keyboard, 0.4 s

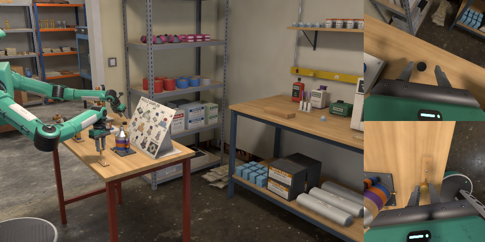R -448 710 1734, -1 100 0, -62 -1 -78, 24. L -427 723 2390, 33 84 43, 79 1 -62, 58. Base. Camera 788, 0 30 95, 100 0 0

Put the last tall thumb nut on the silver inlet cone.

R> d21 r59 w61 q5 x24
